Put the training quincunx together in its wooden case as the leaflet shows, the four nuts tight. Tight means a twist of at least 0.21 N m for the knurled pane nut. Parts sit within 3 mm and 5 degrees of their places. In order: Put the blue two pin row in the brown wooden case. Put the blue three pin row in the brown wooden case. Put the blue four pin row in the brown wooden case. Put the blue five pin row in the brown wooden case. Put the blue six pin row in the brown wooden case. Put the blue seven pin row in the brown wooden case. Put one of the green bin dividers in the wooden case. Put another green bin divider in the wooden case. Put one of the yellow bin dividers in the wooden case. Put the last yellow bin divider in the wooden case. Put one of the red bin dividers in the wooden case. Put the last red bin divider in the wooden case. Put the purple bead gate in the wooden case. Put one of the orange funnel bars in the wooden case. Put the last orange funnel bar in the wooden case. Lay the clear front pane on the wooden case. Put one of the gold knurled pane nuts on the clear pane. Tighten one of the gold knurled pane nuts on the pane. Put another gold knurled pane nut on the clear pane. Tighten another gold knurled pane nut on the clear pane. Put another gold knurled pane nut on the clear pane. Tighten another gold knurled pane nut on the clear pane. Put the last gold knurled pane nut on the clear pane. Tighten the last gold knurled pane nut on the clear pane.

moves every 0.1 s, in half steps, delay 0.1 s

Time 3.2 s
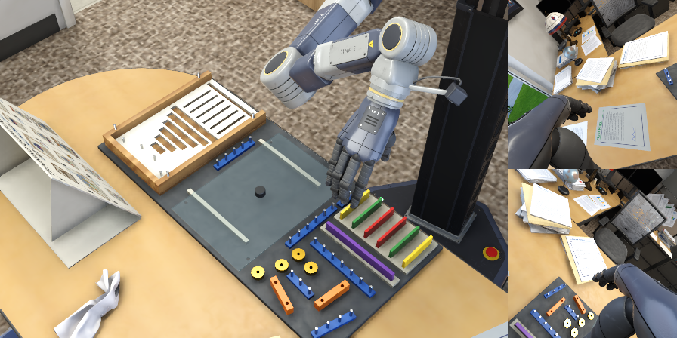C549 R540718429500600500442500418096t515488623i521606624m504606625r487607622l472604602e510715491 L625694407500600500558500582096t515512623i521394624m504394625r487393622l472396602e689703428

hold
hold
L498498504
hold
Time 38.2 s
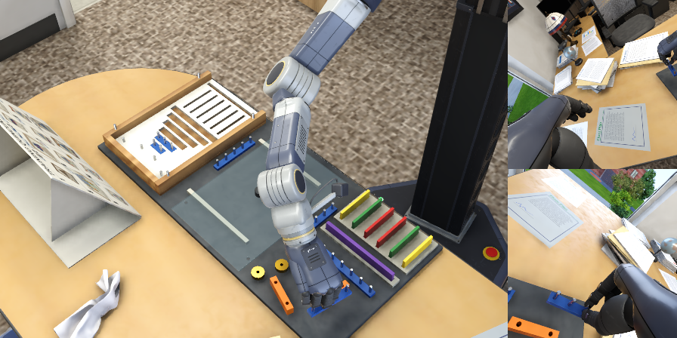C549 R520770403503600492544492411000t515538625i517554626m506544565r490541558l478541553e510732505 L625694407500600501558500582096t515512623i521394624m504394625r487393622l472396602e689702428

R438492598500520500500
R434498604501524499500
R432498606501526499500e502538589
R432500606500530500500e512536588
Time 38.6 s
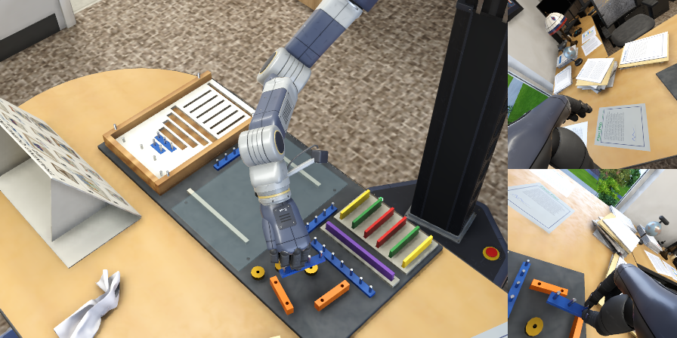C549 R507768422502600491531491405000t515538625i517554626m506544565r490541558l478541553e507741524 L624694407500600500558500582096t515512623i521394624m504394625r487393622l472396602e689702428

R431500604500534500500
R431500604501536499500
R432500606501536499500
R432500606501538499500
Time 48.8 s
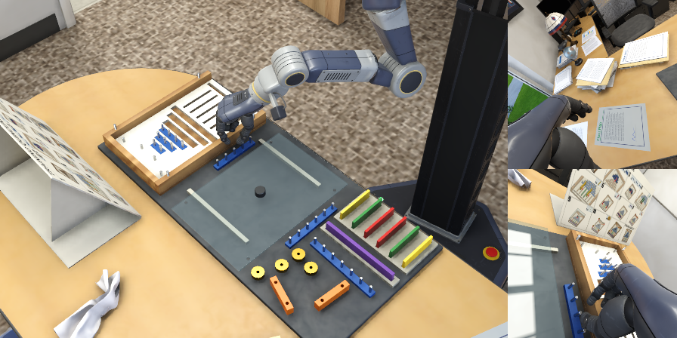C549 R477781512491600500401491495004t515533624i515561625m506544574r490540566l478539560e575760542 L624694407500600500558500582096t515512623i521394624m504394625r487393622l472396602e689702428

R501526501t500503500i501497500e514496492
R500520503500500500500t500504500i501496500e507498496
R500512503e503498497
R500506503t500504500i500496500
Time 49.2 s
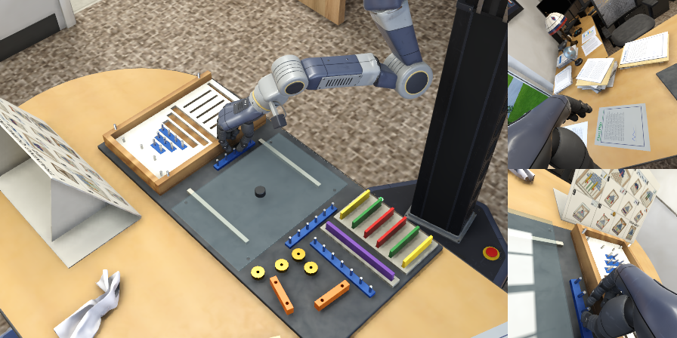C549 R477787512491600500401491495001t515536624i516558625m506544574r490540566l478539560e578759540 L624694407500600500558500582096t515512623i521394624m504394625r487393622l472396602e689703428

Ri500496500
Rt500499500i500496500
Rt500502499i500497499
Rt500507498i501493497m500500497r500500497l501501498
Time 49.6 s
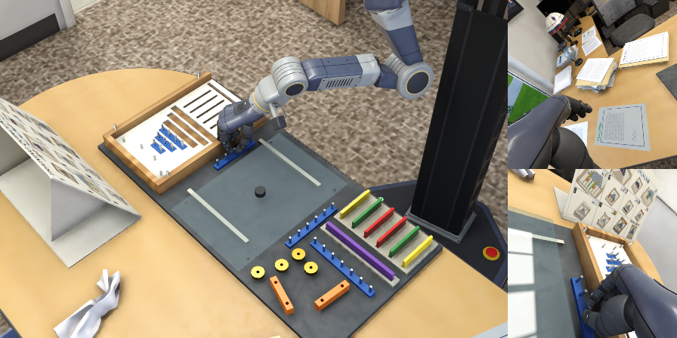C549 R477788512491600500401491495000t515537624i516556626m506544574r490540566l478539560e579759540 L624694407500600500558500582096t515512623i521394624m504394625r487393622l472396602e689702428

hold
R500498503t501508498m500500497r500500497l501500497
R500490503m500500497r500500497l500500498
R499480501m500500497l500500498
R500464500m500500497r500500497l500500498
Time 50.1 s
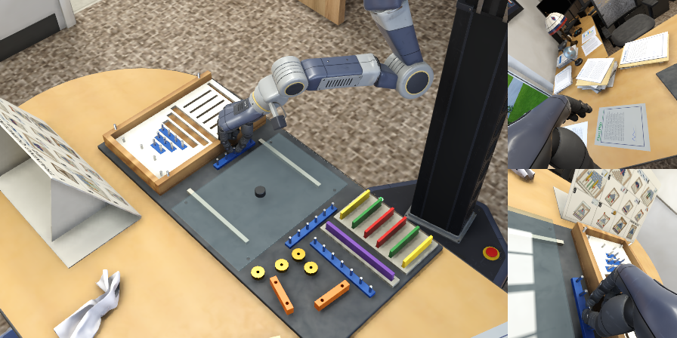C549 R477787512491600500401491495000t515538624i516555625m507544571r490540562l479539557e579759540 L624694407500600500558500582096t515512623i521394624m504394625r487393622l472396602e689703428

R501450501
R500448503m500500497r500501498l501501498
R497454503500498500500
R493460504500492500500
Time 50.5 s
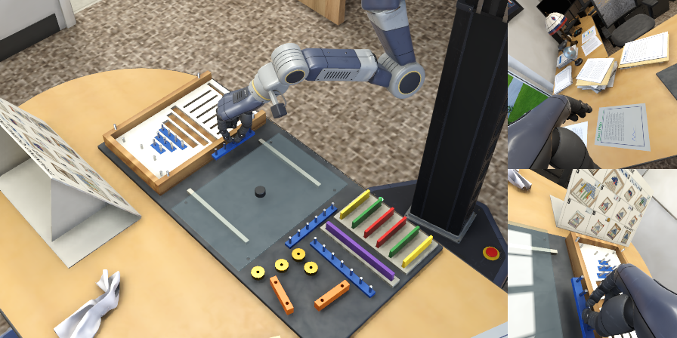C549 R477778512491600500401491495000t515538624i516555625m507544567r490540560l479540554e573761543 L624694407500600500558500582096t515512623i521394624m504394625r487393622l472396602e689702428

R488468508499484499500m500501498r500501498l500501498
R483474511499478499500
R477478514500474500500
R468484519500468500500
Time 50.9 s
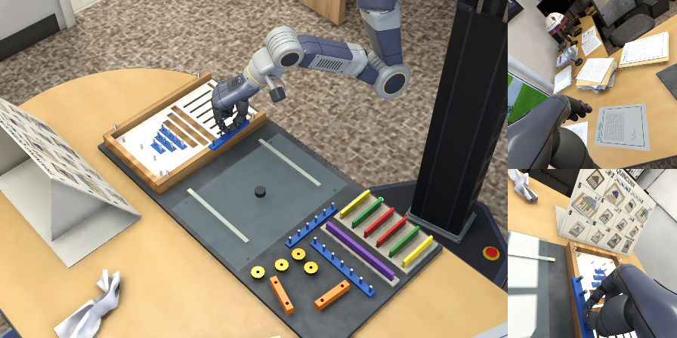C549 R476771513492600499401491487000t515539624i516555625m507545565r490541558l479541553e565762545 L624694407500600500558500582096t515512623i521394624m504394625r487393622l472396602e689703428

R461490520500462500500
R456496523500458500500
R453500526500456500500
R454502524499452499500
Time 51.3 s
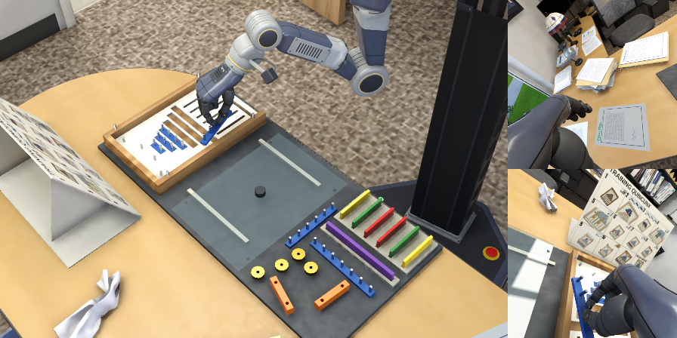C549 R467768517492600497410492457000t515538624i516555625m507545564r490542557l479541552e554763549 L624694407500600500558500582096t515512623i521394624m504394625r487393622l472396602e689703428

R457502522497450500500e434486544
R461502520499450501500
R470502518500450500500
R477504514499450501500
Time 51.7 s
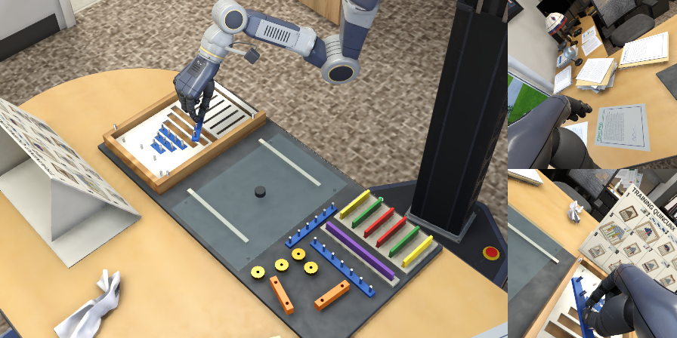C549 R457769521495600494432492427000t515539624i516555625m507545564r490542557l479541552e539760558 L624694407500600500558500582096t515512623i521394624m504394625r487393622l472396602e689703428

R481510509499450501500
R487514507500452500500
R491514505500456500500
R496512504500460500500
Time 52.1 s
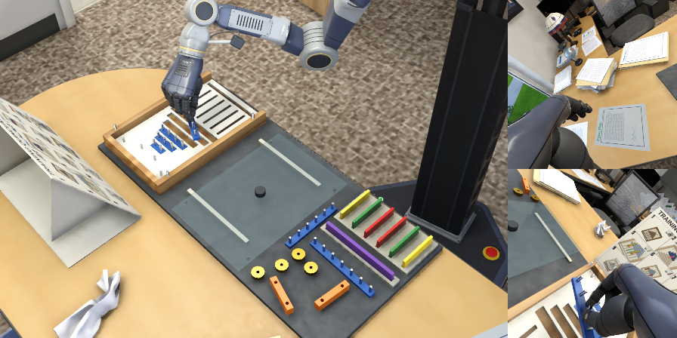C549 R452771523497600492464492407000t515539624i516555625m507545564r490542557l479541552e528755564 L624694407500600500558500582096t515512623i521394624m504394625r487393622l472396602e689703428

R498510504500462500500
R500508503499468501500
R500506500499474501500
R501504501500480500500
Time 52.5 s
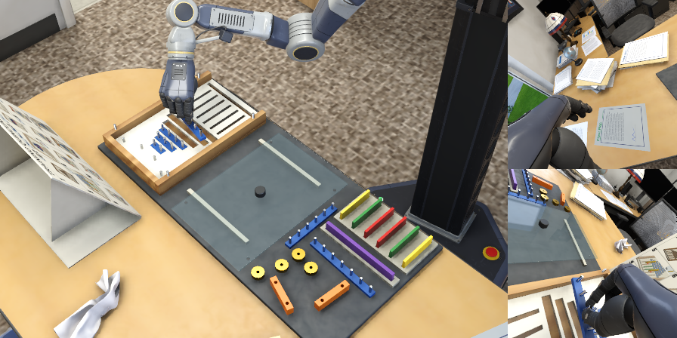C549 R452773524499600491493491401000t515539624i516555625m507545564r490542557l479541552e521751566 L624694407500600500558500582096t515512623i521394624m504394625r487393622l472396602e689703428

R501502501500486500500
R501500501500492500500
Re494494508
hold
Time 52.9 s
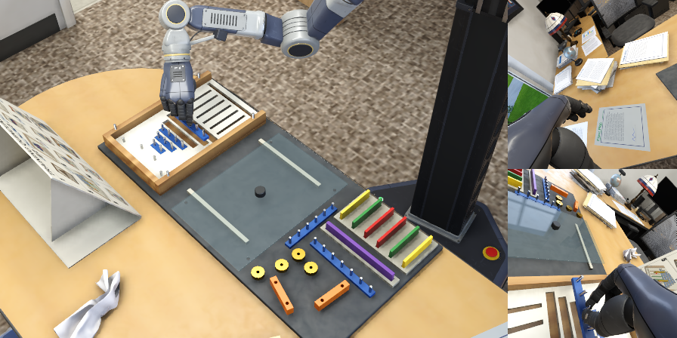C549 R452774524500600491504491400000t515539624i516555625m507545564r490542557l479541552e518749567 L624694407500600500558500582096t515512623i521394624m504394625r487393622l472396602e689703428

R501500501
hold
hold
hold
